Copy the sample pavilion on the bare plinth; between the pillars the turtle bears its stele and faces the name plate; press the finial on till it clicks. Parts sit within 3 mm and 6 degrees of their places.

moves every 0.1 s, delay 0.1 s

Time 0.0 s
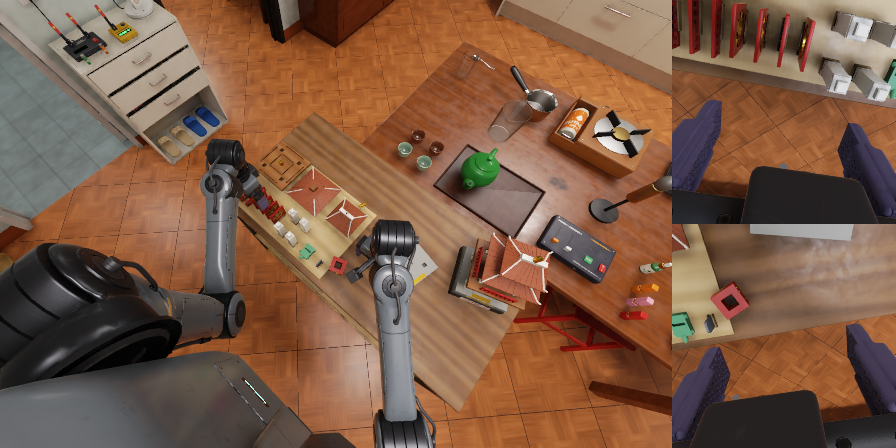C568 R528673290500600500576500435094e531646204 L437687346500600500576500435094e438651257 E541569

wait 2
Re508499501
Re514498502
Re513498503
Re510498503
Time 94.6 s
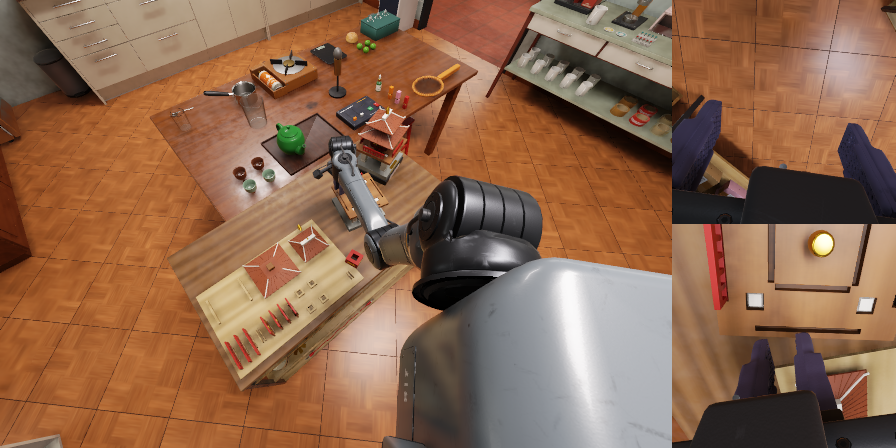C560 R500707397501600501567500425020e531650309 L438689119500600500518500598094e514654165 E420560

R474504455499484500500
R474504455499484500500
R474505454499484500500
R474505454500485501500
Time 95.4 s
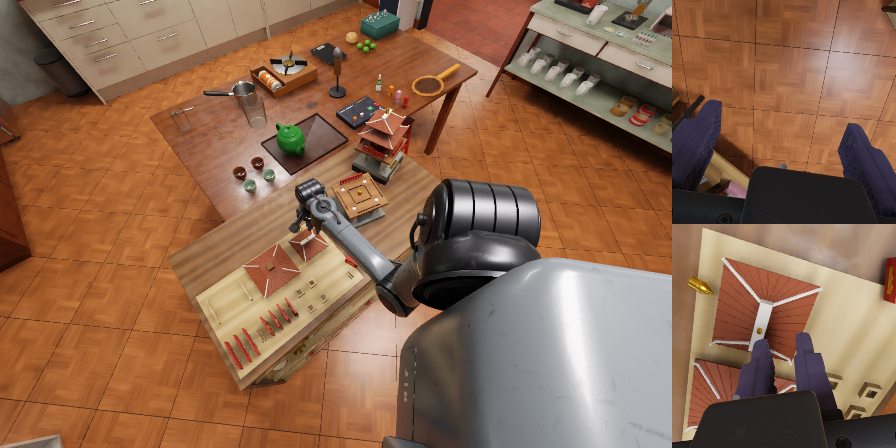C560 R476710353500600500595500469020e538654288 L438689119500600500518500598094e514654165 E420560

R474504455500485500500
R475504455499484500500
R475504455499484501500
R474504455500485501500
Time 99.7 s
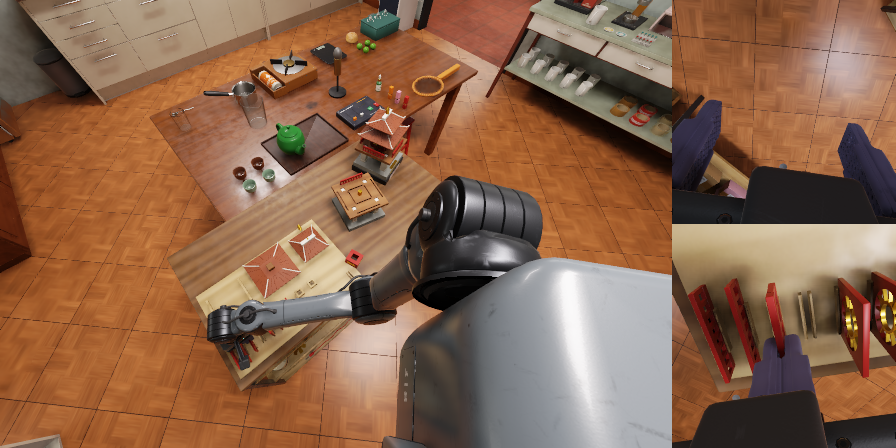C560 R433720275500600500577500563004e523652285 L438689119500600500518500598094e514654165 E420560

R531480539503502496500
R533487542503502496500
R534492543502502496500
R534494544502502496500
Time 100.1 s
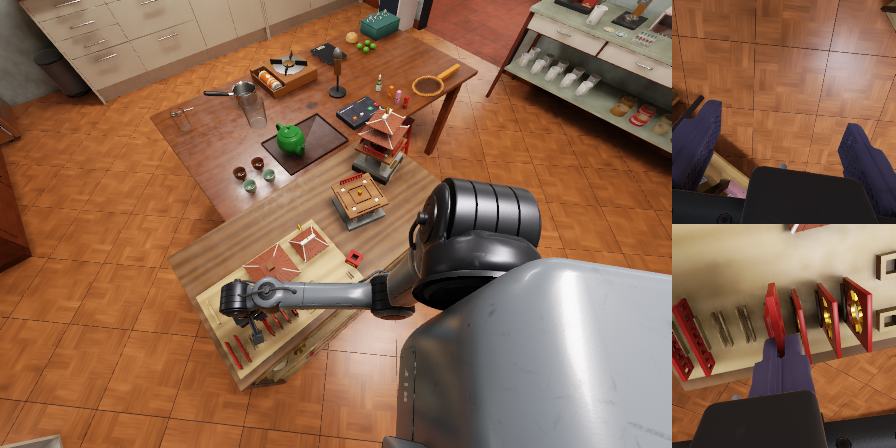C560 R446712292505600503579494561004e535654287 L438689119500600500518500598094e514654165 E420560

R534495544503502496500
R533496544503502497500
R533495543503502497500
R534495543503502496500
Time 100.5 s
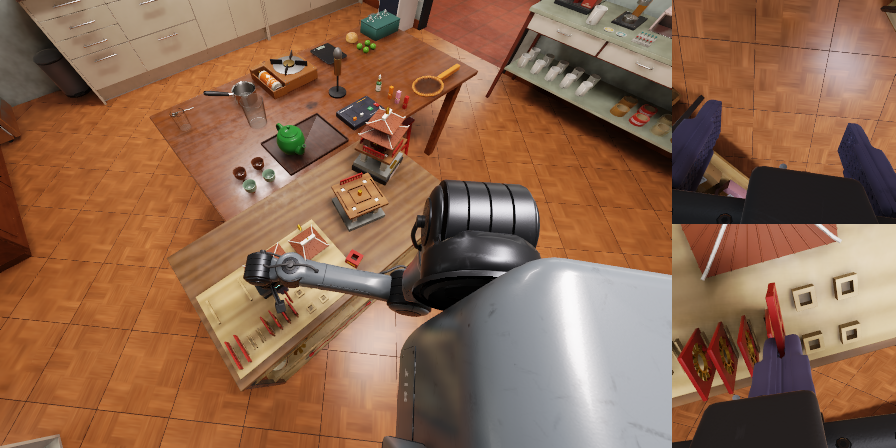C560 R461710312510599506581488558004e545654290 L438689119500600500518500598094e514654165 E420560

R533495543502502496500
R533495543502502497500
R533495543503502497500e512498502
R534495543503502497500
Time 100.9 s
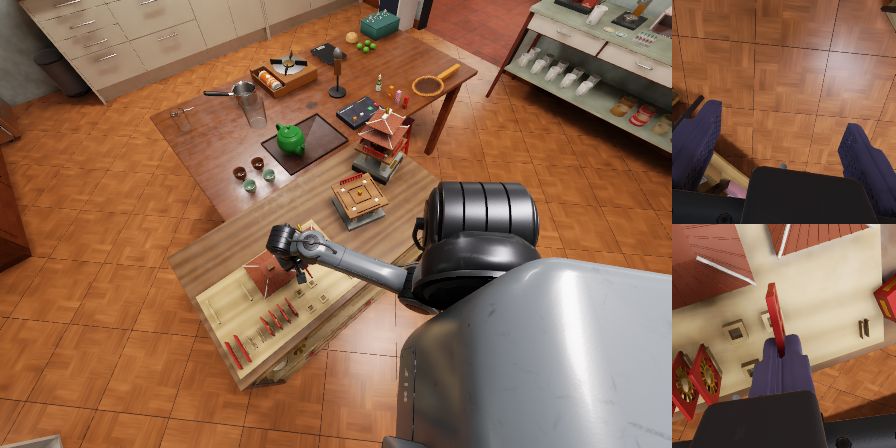C560 R476707331515598509582482555004e551653291 L438689119500600500518500598094e514654165 E420560

R533495543503502497500
R533495543503502496500
R533495544503502496500
R533495544503502497500
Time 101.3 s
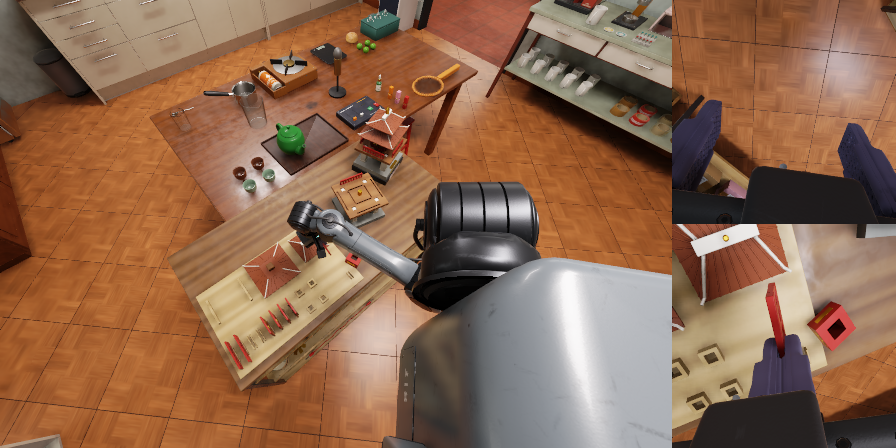C560 R491705351521597513582476551004e555652294 L438689119500600500518500598094e514654165 E420560

R534495543503502497500
R534495542503502497500
R533495543503502497500
R533495543503502497500
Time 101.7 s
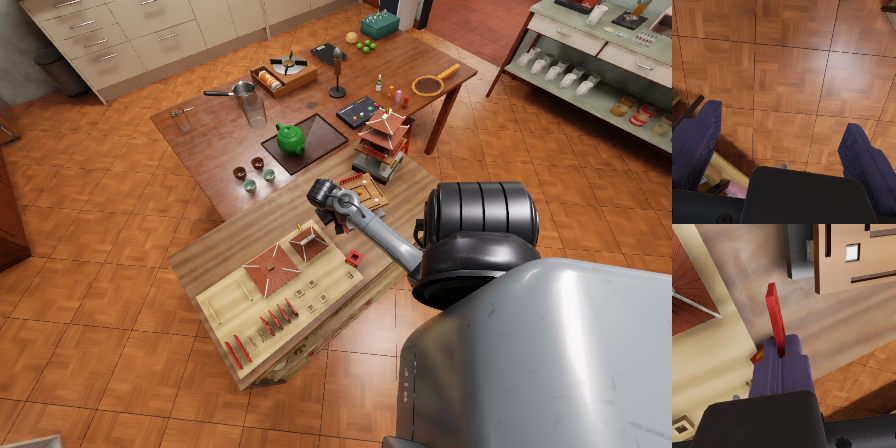C560 R506703370525595516583470548004e557651299 L438689119500600500518500598094e514654165 E420560

R533494543503502497500
R533494543503502497500
R533494544503502497500
R533495543503502497500
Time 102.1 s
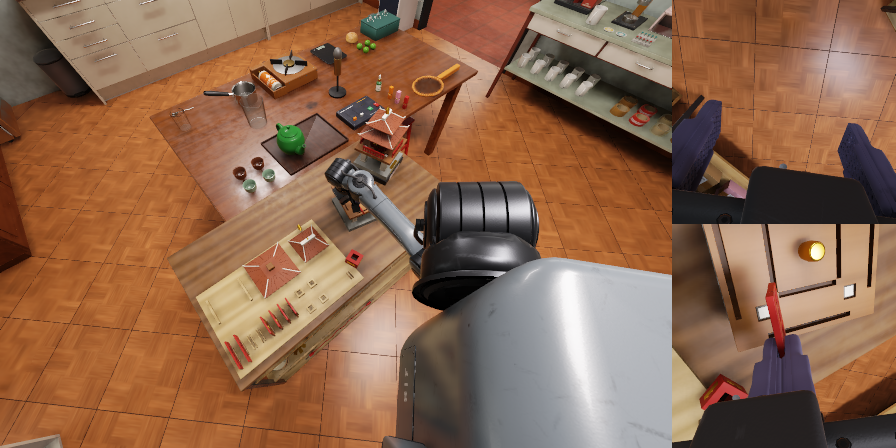C560 R521701390530594519583465544004e558648308 L438689119500600500518500598094e514654165 E420560

R533499542503501497500
R532505541503501497500
R525513532503501497500
R516520521503501498500
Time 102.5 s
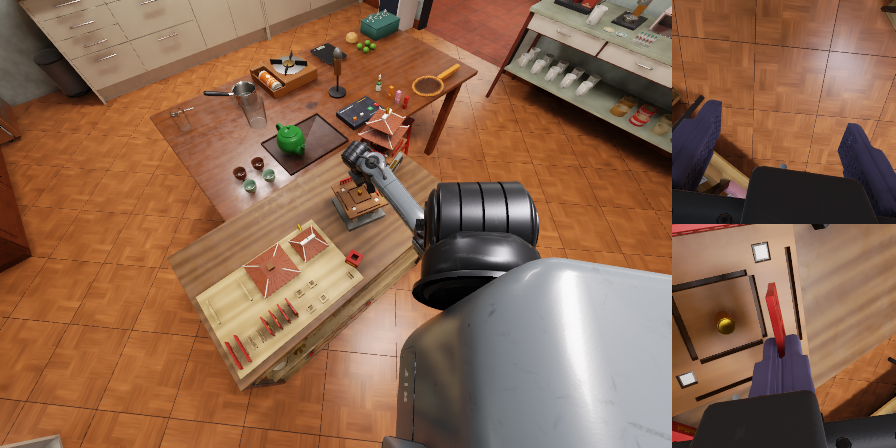C560 R535702408535591521582459540004e561644319 L438689119500600500518500598094e514654165 E420560

R508521509
R502517502
R500510500
hold
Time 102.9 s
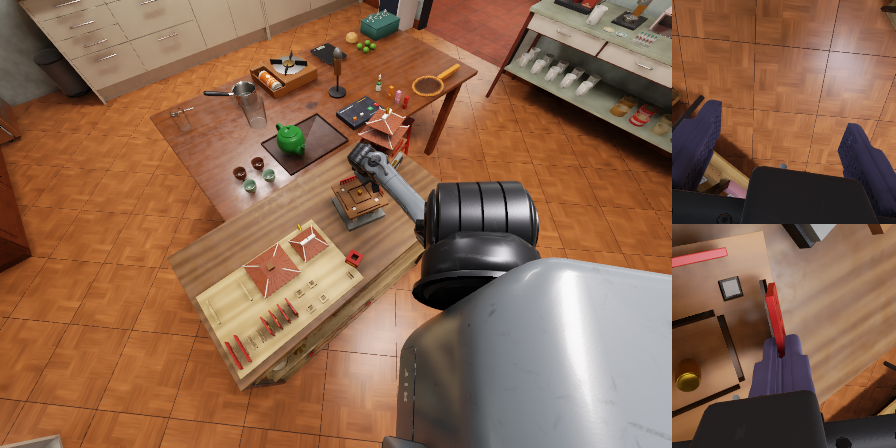C560 R538710412536590523582458539004e561642322 L438689119500600500518500598094e514654165 E420560

hold
R498503500
R498506501500501500500
R498506501
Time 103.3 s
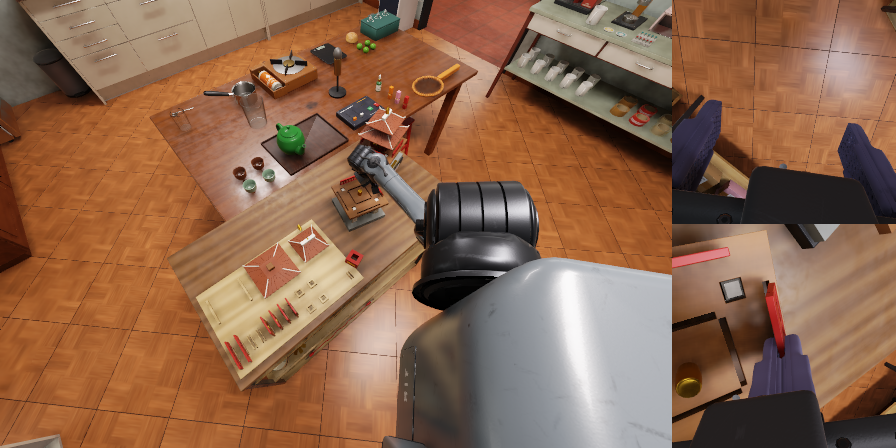C560 R538711412536590523582458539004e561642322 L438689119500600500518500598094e514654165 E420560

R499504500499500501500
R500502500496500507500
R501500500494500513500
R501500499493500516500
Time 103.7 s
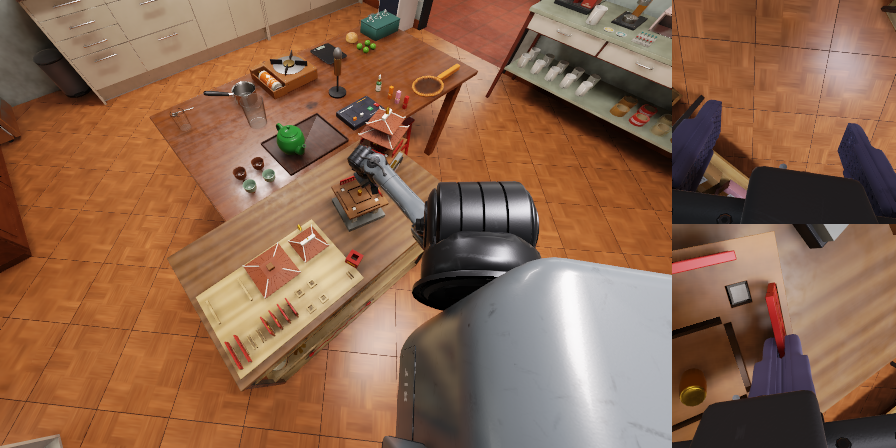C560 R538712412526595518586468540004e556644320 L438689119500600500518500598094e514654165 E420560

R502500499492500516500
R503501499492500516500
R503501500493500515500
R502502499495500510500
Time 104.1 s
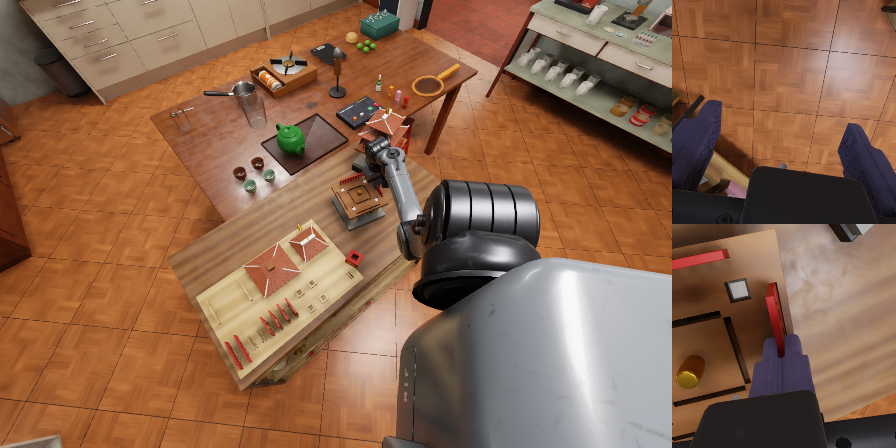C560 R539713412502600506590496543004e546646321 L438689119500600500518500598094e514654165 E420560

R501501499497500504500
R501501499497500500500
R501502500497500498500
R500502501497500498500
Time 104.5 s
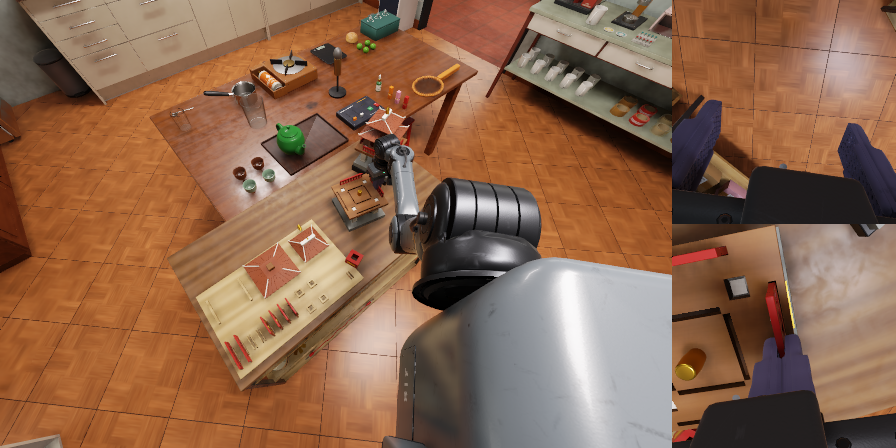C560 R540713412499600502590500543004e545644324 L438689119500600500518500598094e514654165 E420560

R500502501
hold
R500500500
hold
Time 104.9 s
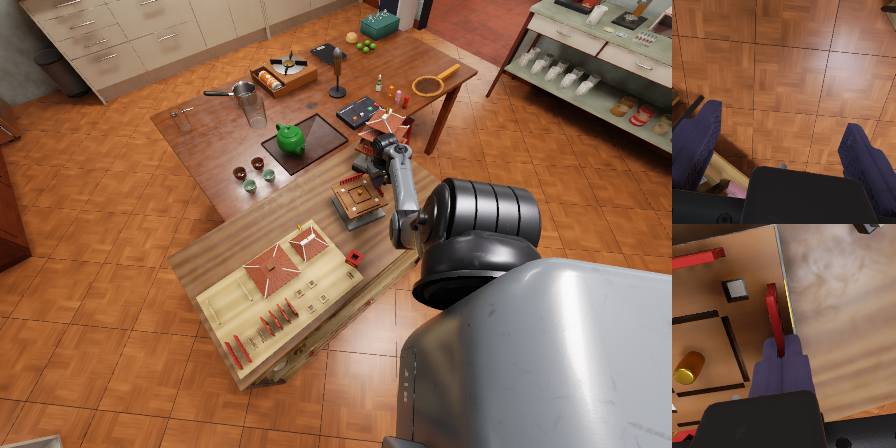C560 R539714412500600500590500543004e545644325 L438689119500600500518500598094e514654165 E420560

hold
R500501501
R500503501
hold
hold
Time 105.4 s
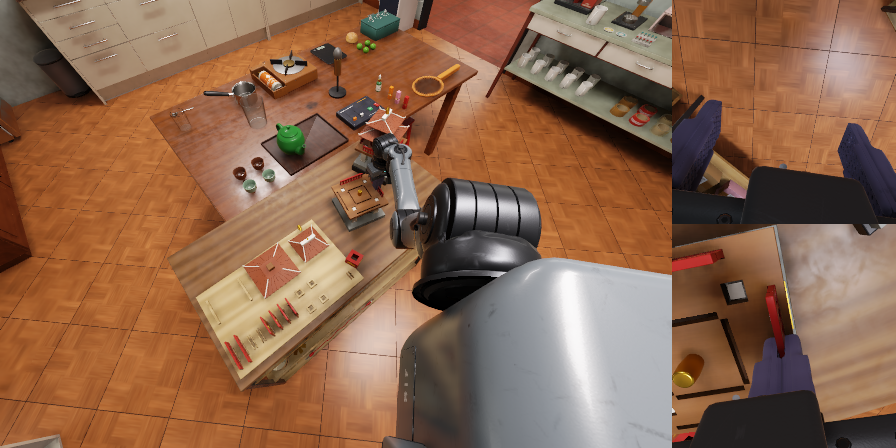C560 R539714413500600500590500543004e545644325 L438689119500600500518500598094e514654165 E420560

R500500500500500500516
hold
hold
hold
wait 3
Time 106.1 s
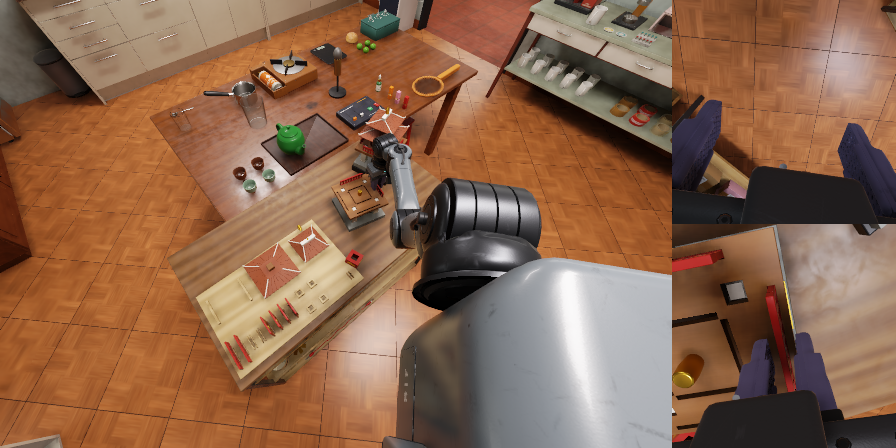C560 R539714413500600500590500543020e545643325 L438689119500600500518500598094e514654165 E420560

hold
R500489500
R499479499
R494479493
R488485484
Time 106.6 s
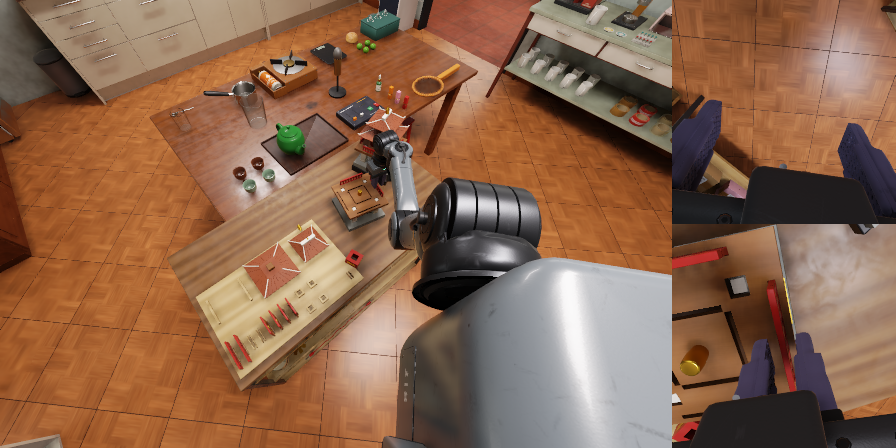C560 R539708412500600500590500543020e542645323 L438689119500600500518500598094e514654165 E420560

R479493472499499500500
R470499463499498500500
R467503459500498500500
R467505458500498500500
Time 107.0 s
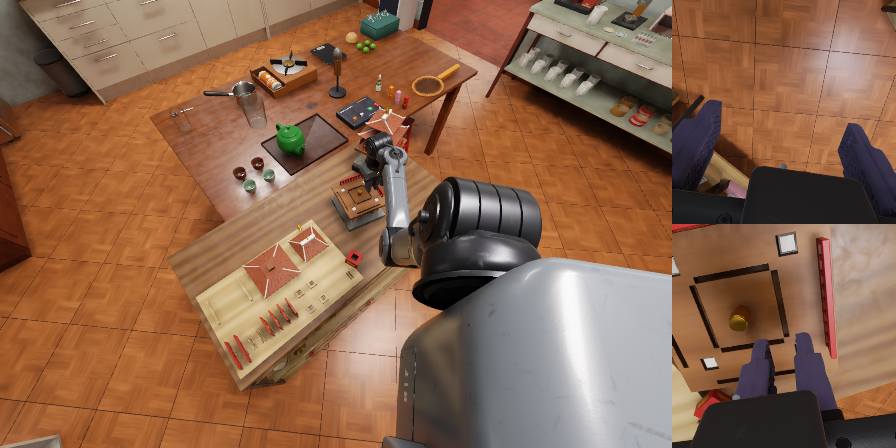C560 R528706399500600500590500544020e536651308 L438689119500600500518500598094e514654165 E420560

R467505459499498500500
R467505459499498500500
R467505459500498500500e496504468
R467505458500498500500
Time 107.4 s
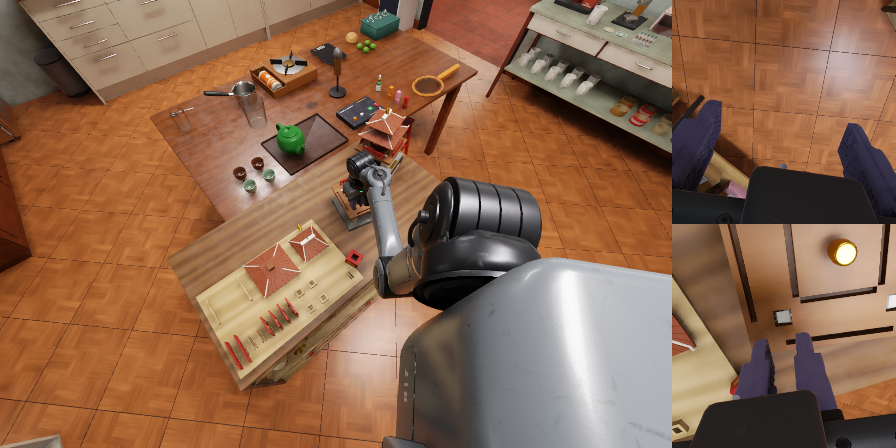C560 R514708380501600500588499547020e534653293 L438689119500600500518500598094e514654165 E420560

R467504459499498501500
R467504459499498501500
R467504459500498500500
R467505459500498500500
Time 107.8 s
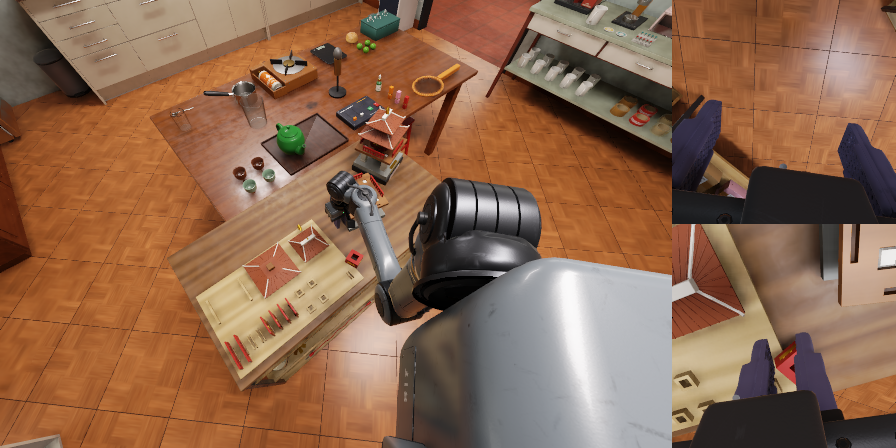C560 R497709359501600500587499550020e537654281 L438689119500600500518500598094e514654165 E420560

R468505459499498500500
R467504459499498500500
R467504459500498501500
R468504458500498501500
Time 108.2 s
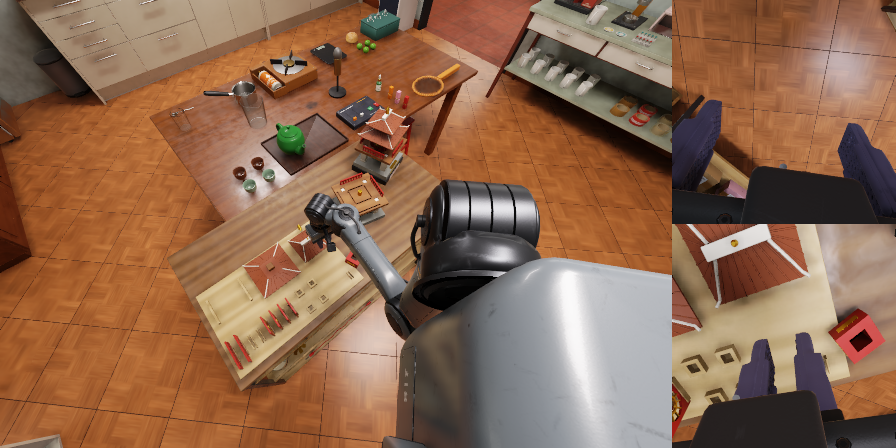C560 R484711343501600500585499552020e543653277 L438689119500600500518500598094e514654165 E420560

R468504459500498500500
R466504459500497500500
R467504459
R467504459499498501500
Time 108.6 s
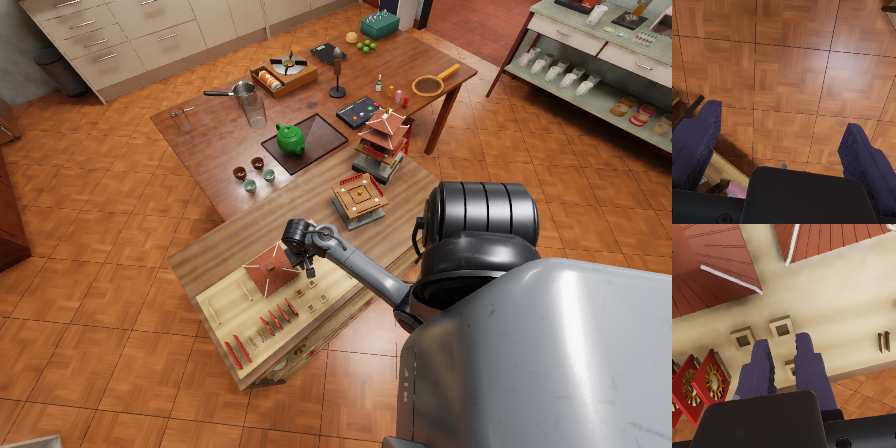C560 R468713322501600501583499555020e546653280 L438689119500600500518500598094e514654165 E420560

R467504459499498501500
R467504459499498500500
R467504459500498500500
R467504459500498501500
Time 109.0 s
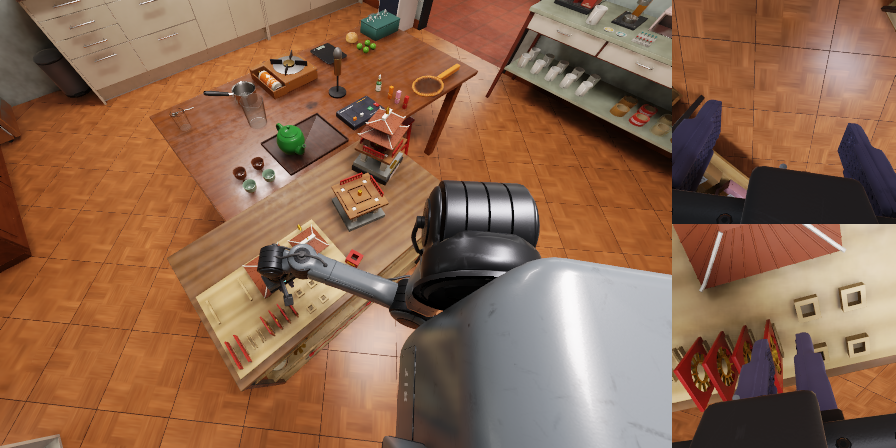C560 R453715303501600500581499558020e540654285 L438689119500600500518500598094e514654165 E420560

R467504459499498501500
R467503458499498500500
R467503458500498500500
R467505459500498501500
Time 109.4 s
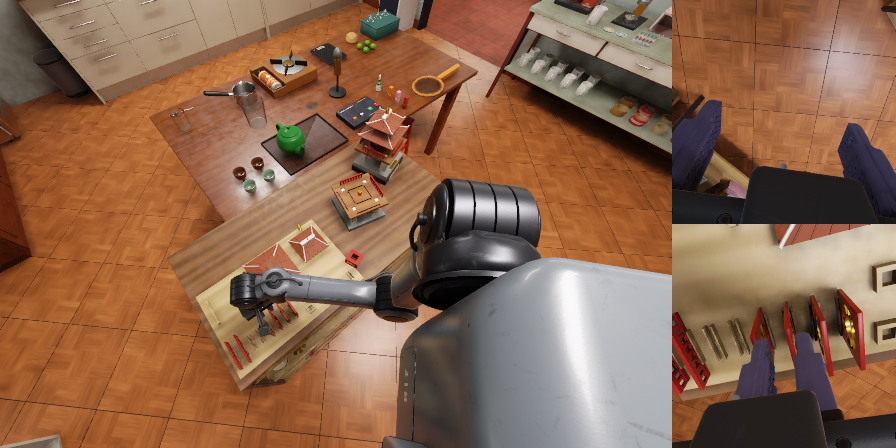C560 R440717287501600500580499560020e528653286 L438689119500600500518500598094e514654165 E420560

R468509460499498500500
R470513462499498500500
R476520470500498501500
R485525480500498501500e475491499
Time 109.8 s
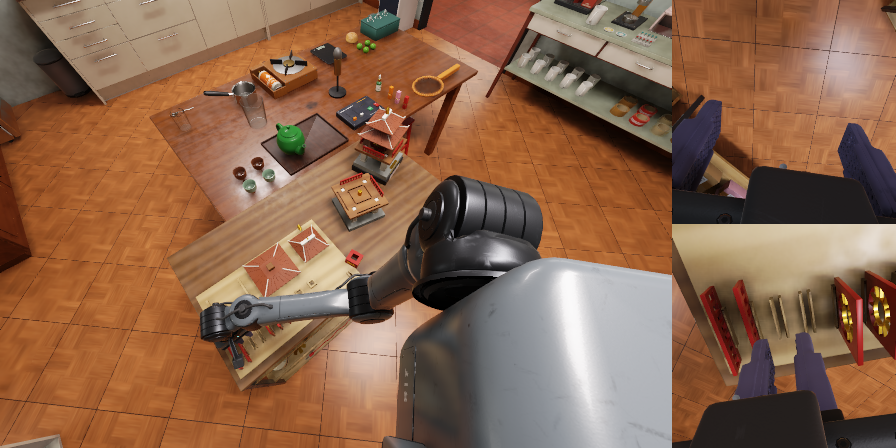C560 R426723269500600500578500563020e513649283 L438689119500600500518500598094e514654165 E420560

R494522491e484494501
R498516498
R500509500
hold
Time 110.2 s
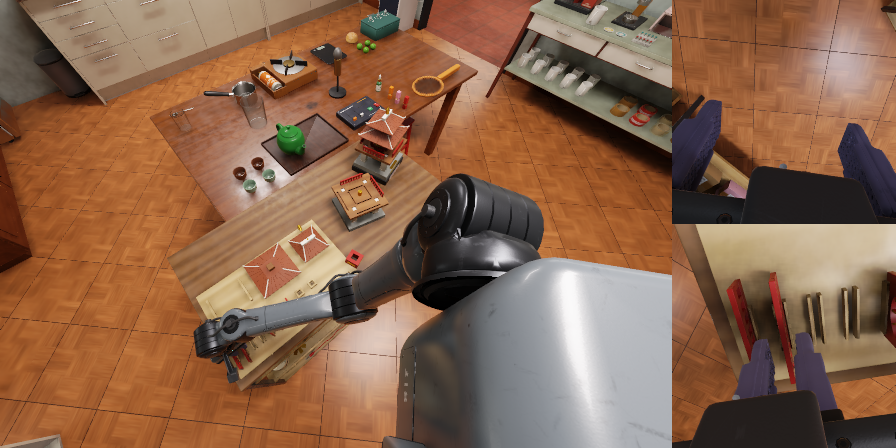C560 R424731266500600500577500563020e508648284 L438689119500600500518500598094e514654165 E420560

hold
R500509501
R500517501
R500516500
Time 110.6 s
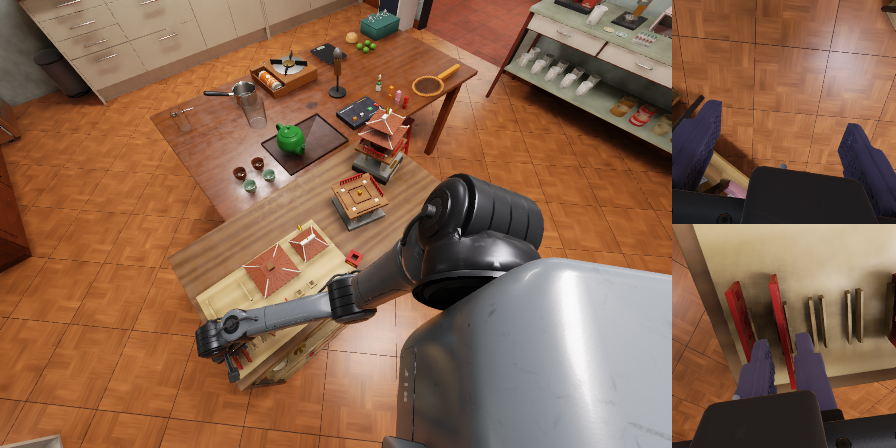C560 R424734266500600500577500563020e506647284 L438689119500600500518500598094e514654165 E420560

R500511499
R500506500
R500502500
hold
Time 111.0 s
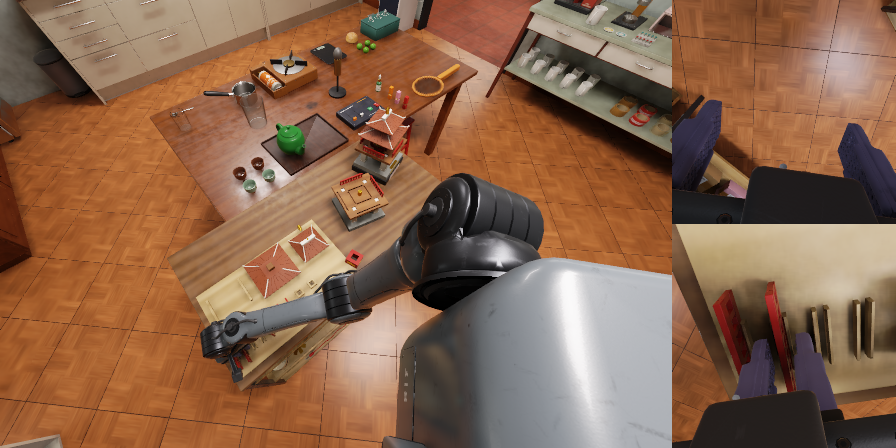C560 R424738266500600500577500563020e505646283 L438689119500600500518500598094e514654165 E420560

hold
hold
R500500500500500500480
hold
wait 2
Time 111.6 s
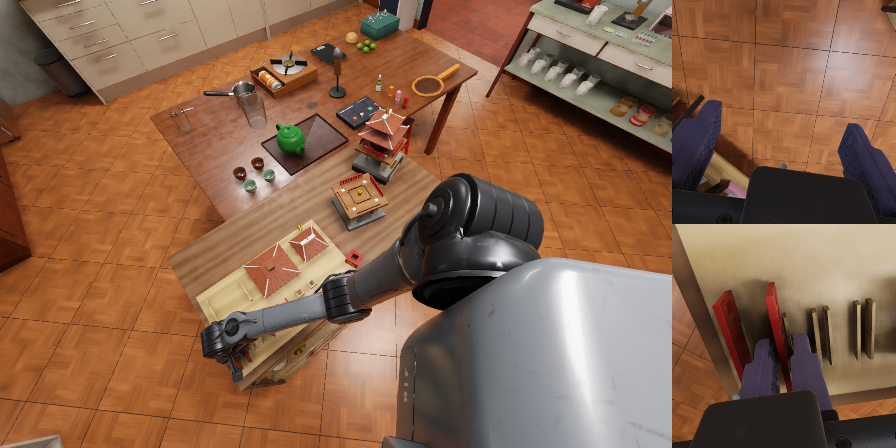C560 R424738266500600500577500563005e505646283 L438689119500600500518500598094e514654165 E420560

hold
hold
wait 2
R500486500
R501472502
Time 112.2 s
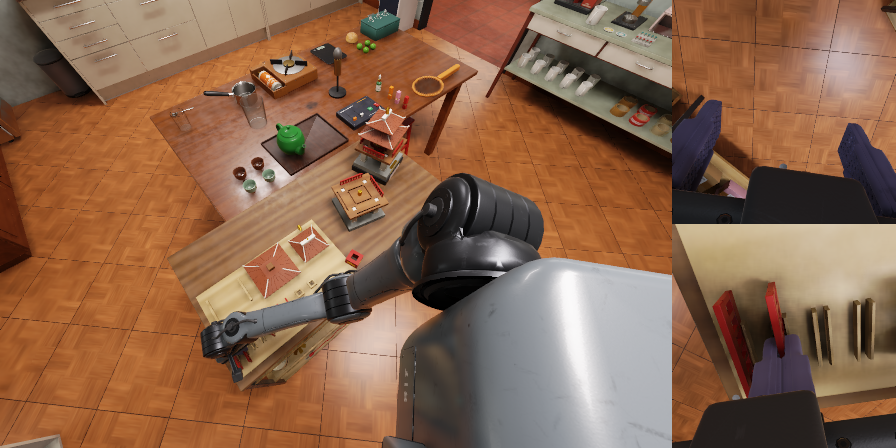C560 R424733266500600500577500563004e506647283 L438689119500600500518500598094e514654165 E420560

R506465510501501499500
R513463521501501498500
R520468533502502497500
R526477542502502496500
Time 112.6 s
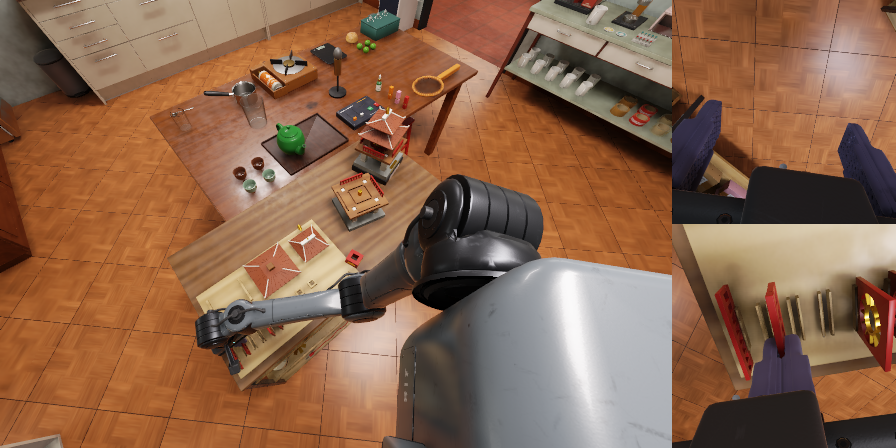C560 R430719277502600502579497562004e516651285 L438689119500600500518500598094e514654165 E420560

R529485546503502495500
R530491548503503495500
R530494548503503495500
R531495548503502495500
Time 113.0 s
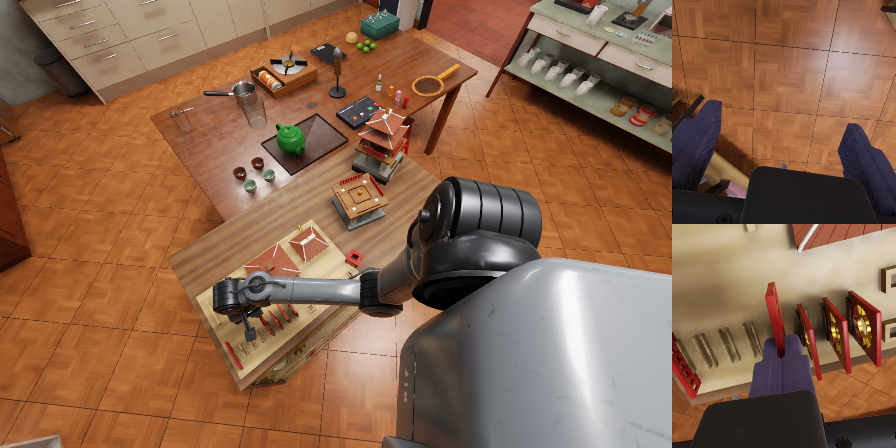C560 R442715295508600505580491559004e527653289 L438689119500600500518500598094e514654165 E420560

R531495549503502496500
R530495548503503496500
R530495548503503496500
R529495548503502496500
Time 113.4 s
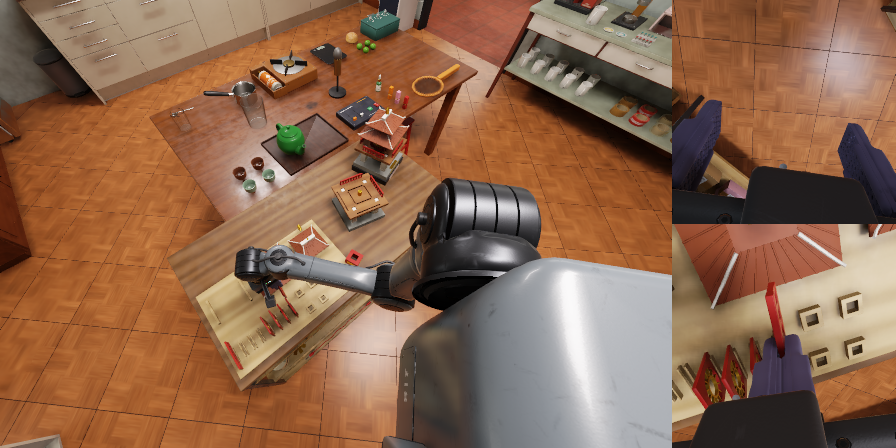C560 R455712317514599508582483555004e535653293 L438689119500600500518500598094e514654165 E420560

R529495548504502496500
R530495548504502496500e510499510
R530494547503502496500
R530495547503503496500
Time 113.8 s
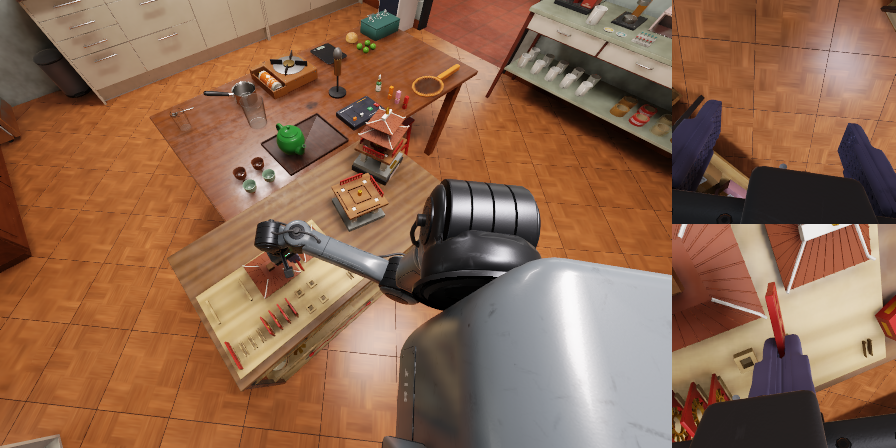C560 R470710341521597513582475551004e539653297 L438689119500600500518500598094e514654165 E420560

R530495548503503496500
R530495548503502496500
R529494547504502496500
R529494547504503496500
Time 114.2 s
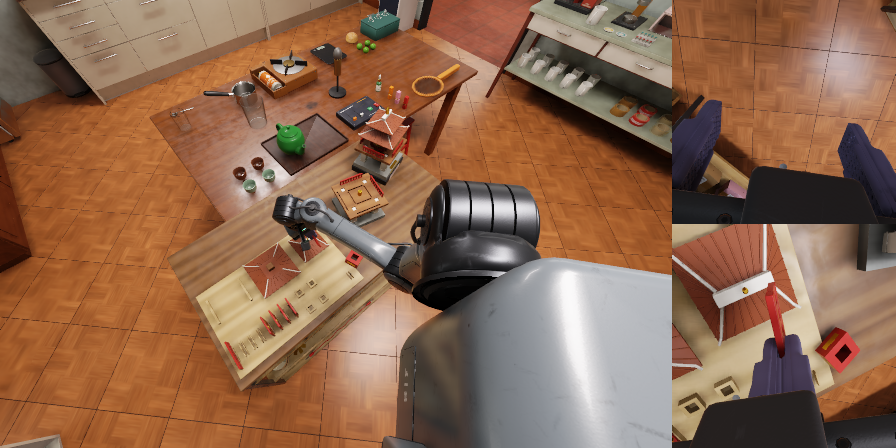C560 R482708360527595516583469547004e543652304 L438689119500600500518500598094e514654165 E420560

R529495548504503497500
R529495548504502497500
R530495548503502496500
R529496547503502496500
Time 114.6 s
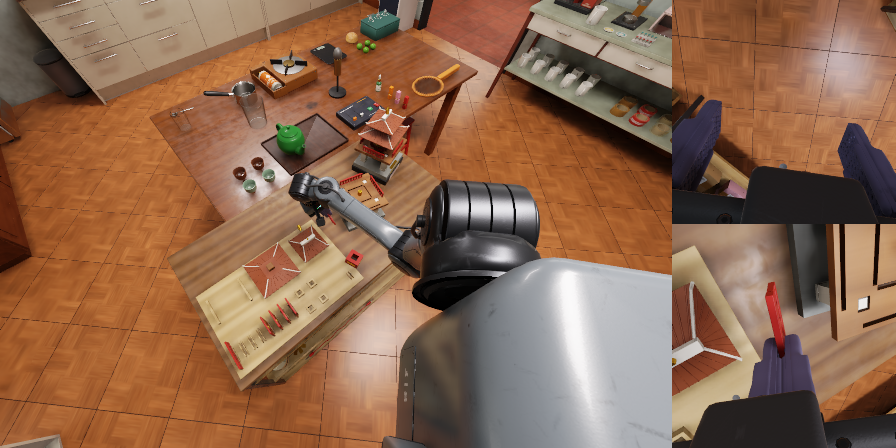C560 R495706381533592520582462542004e546648314 L438689119500600500518500598094e514654165 E420560

R525501541503502497500
R521507532503502498500
R512512518
R504514506
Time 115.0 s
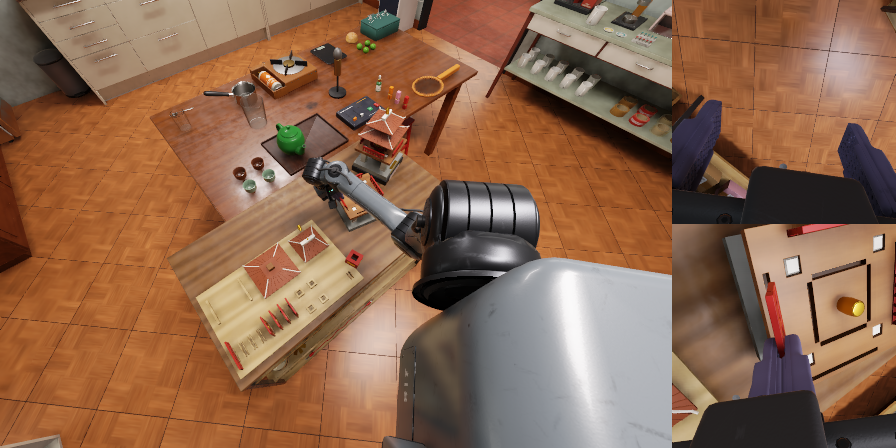C560 R504708396536591522582458538004e548645323 L438689119500600500518500598094e514654165 E420560

R500509500
hold
hold
hold
hold
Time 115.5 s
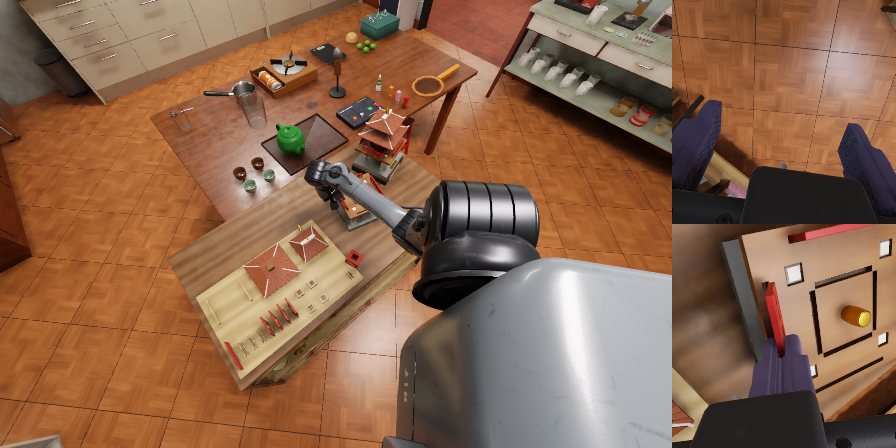C560 R504710396536591522582458539004e548644323 L438689119500600500518500598094e514654165 E420560

R499500500
hold
R499500500
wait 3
R500503499
R500506499500499499500
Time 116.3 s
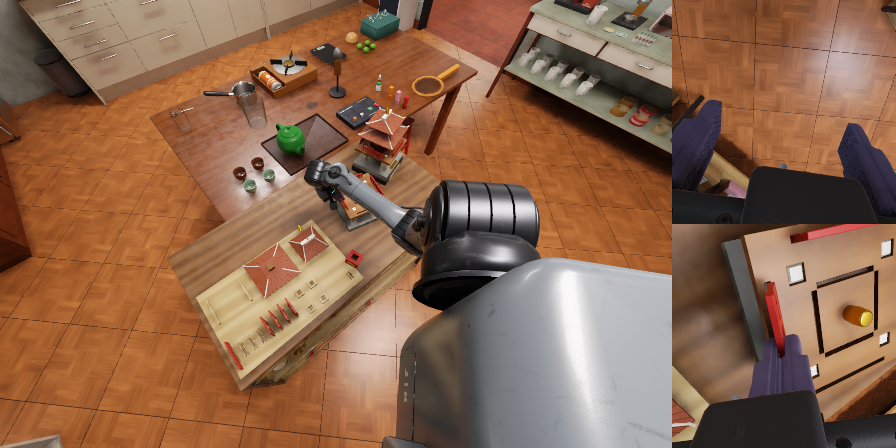C560 R504711396536591522582458539004e548644323 L438689119500600500518500598094e514654165 E420560

R499505500
R499503500500500501500
R499502500497500508500
R500501499494500514500
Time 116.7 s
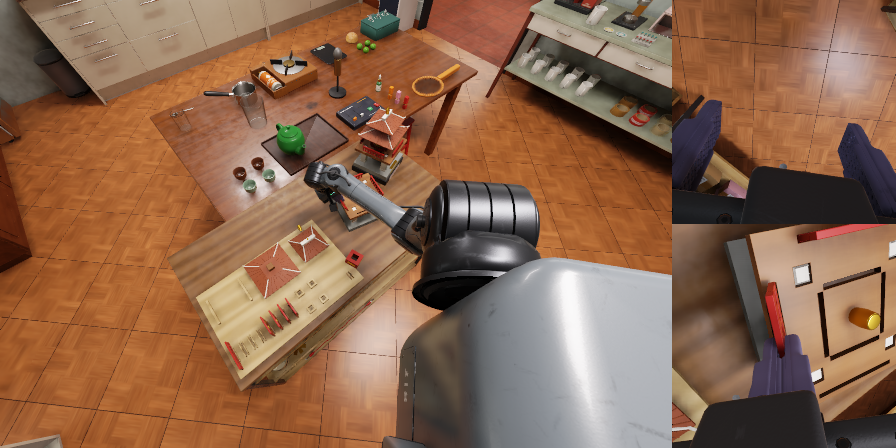C560 R503713396532592521584462540004e548645322 L438689119500600500518500598094e514654165 E420560

R501501499493500516500
R502501499492500516500
R503501500492500516500
R503501500493500515500
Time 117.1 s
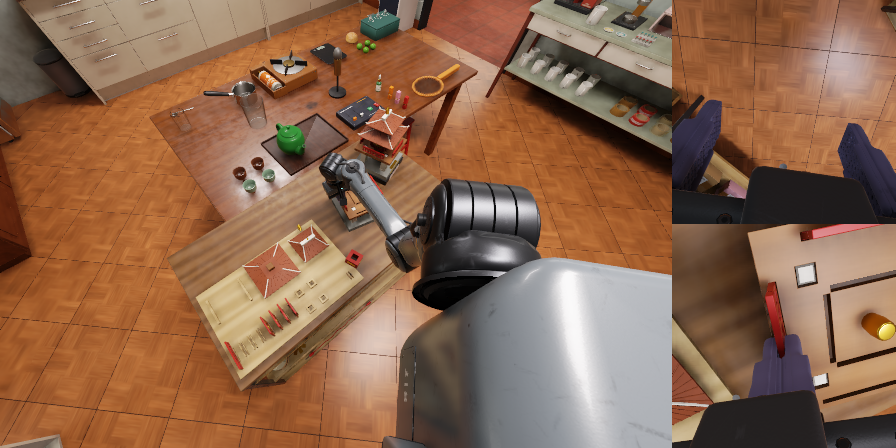C560 R504713396507599509590489543004e541649313 L438689119500600500518500598094e514654165 E420560

R503501499495500509500
R502502498497500504500
R501502499497501500500
R500502500497501499500
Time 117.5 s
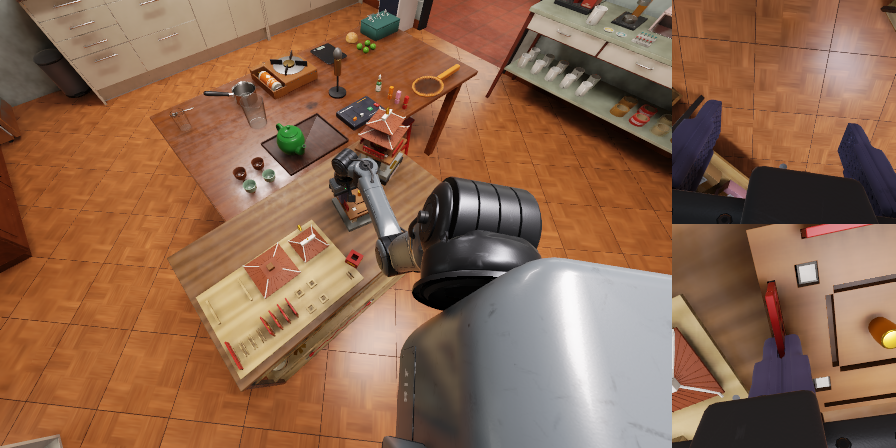C560 R505713395499600503590500543004e536649312 L438689119500600500518500598094e514654165 E420560

R500502501498500499500
R500502501498500499500
hold
hold
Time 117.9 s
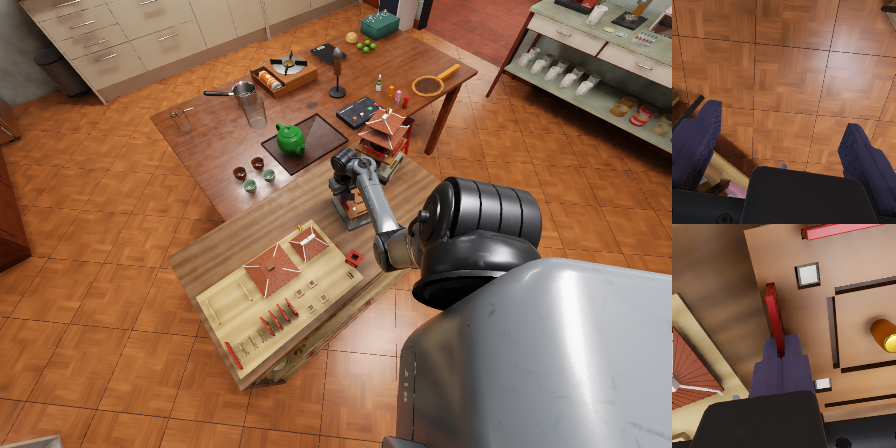C560 R505714396500600500590500543004e535649314 L438689119500600500518500598094e514654165 E420560

hold
R500501500
R500503501
hold
hold
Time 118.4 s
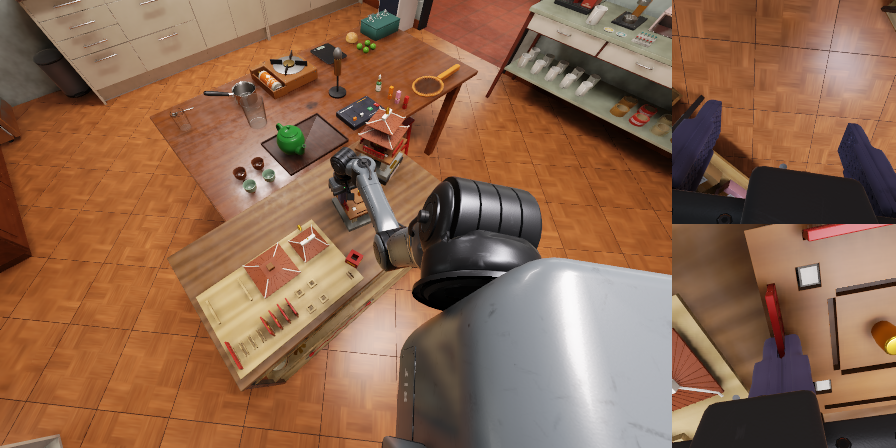C560 R505715396500600500590500543004e535648314 L438689119500600500518500598094e514654165 E420560

hold
R501501500500500500516
hold
hold
R500501500
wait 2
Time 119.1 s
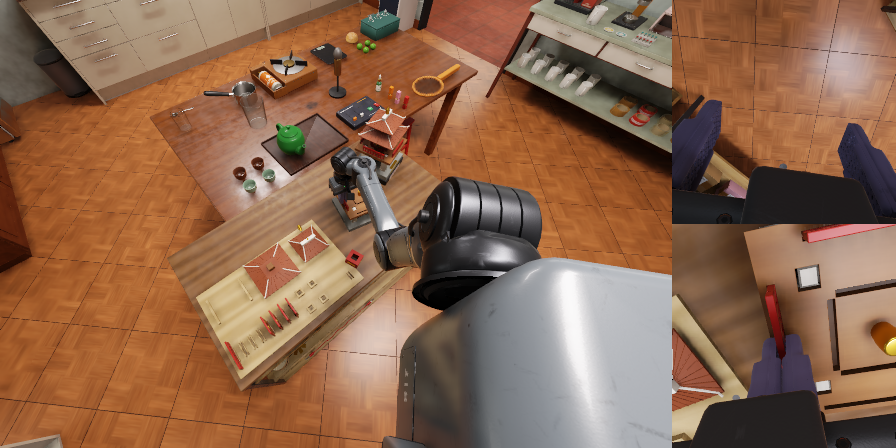C560 R505715396500600500590500543019e535648315 L438689119500600500518500598094e514654165 E420560

hold
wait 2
R500488500
R499477499
R493479491
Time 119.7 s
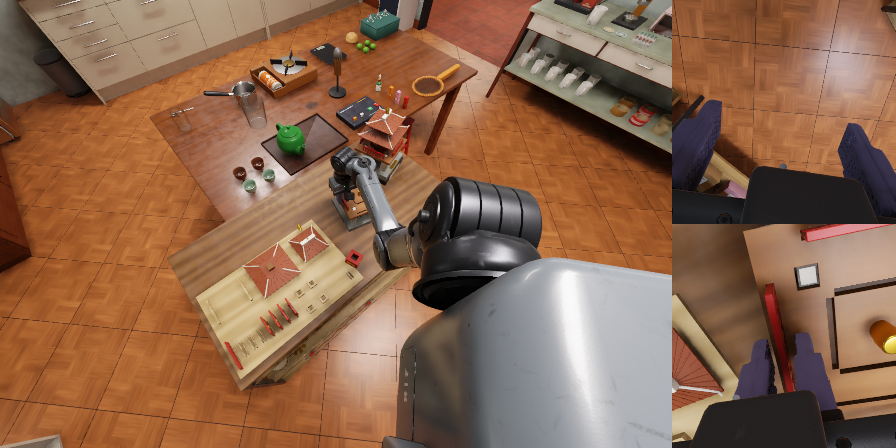C560 R505711396500600500590500543020e533649313 L438689119500600500518500598094e514654165 E420560

R488486481500499500500
R480496467500498499500
R473503458500498499500
R470506454499498500500
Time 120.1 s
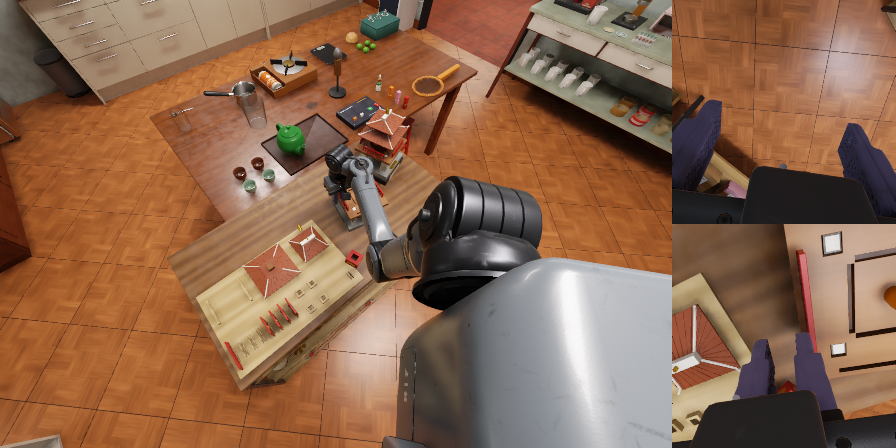C560 R498706385501600501590499544020e530652302 L438689119500600500518500598094e514654165 E420560

R470506454499498500500
R470507455500497500500e502504475
R470507455500497501500e504503478
R470507454500498501500
